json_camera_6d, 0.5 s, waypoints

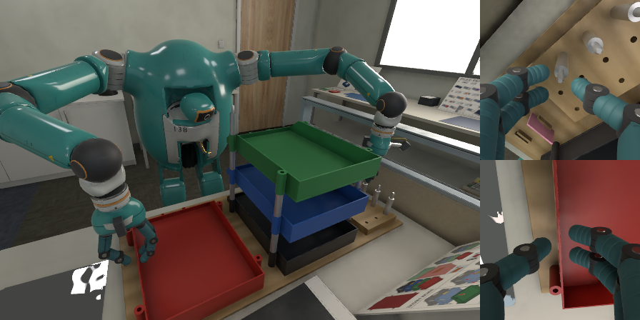R -225 204 499, 3 87 49, 89 -25 39, 16, tips 0 -17 145, 12 16 147, -12 16 146. L 420 49 769, 0 86 51, -29 49 -82, 20, tips 0 19 145, 12 -18 147, -12 -18 147. Base. Camera 516, 2 -89 -46
{"right": {"position": [-0.225, 0.204, 0.499], "rotation": [-0.464, -0.421, 0.779, 0.885, -0.255, 0.389], "gripper": 0.016, "thumb": [0.000, -0.017, 0.145], "index": [0.012, 0.016, 0.147], "middle": [-0.012, 0.016, 0.146]}, "left": {"position": [0.420, 0.049, 0.769], "rotation": [0.956, 0.148, -0.254, -0.294, 0.486, -0.823], "gripper": 0.020, "thumb": [0.000, 0.019, 0.145], "index": [0.012, -0.018, 0.147], "middle": [-0.012, -0.018, 0.147]}, "base": [0.000, 0.000, 0.000]}

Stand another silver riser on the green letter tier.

{"right": {"position": [-0.225, 0.204, 0.499], "rotation": [-0.464, -0.421, 0.779, 0.885, -0.255, 0.389], "gripper": 0.016, "thumb": [0.000, -0.017, 0.145], "index": [0.012, 0.016, 0.147], "middle": [-0.012, 0.017, 0.147]}, "left": {"position": [0.419, 0.078, 0.783], "rotation": [0.956, 0.147, -0.254, -0.294, 0.486, -0.823], "gripper": 0.010, "thumb": [0.000, 0.015, 0.145], "index": [0.012, -0.013, 0.147], "middle": [-0.012, -0.013, 0.147]}, "base": [0.000, 0.000, 0.000]}
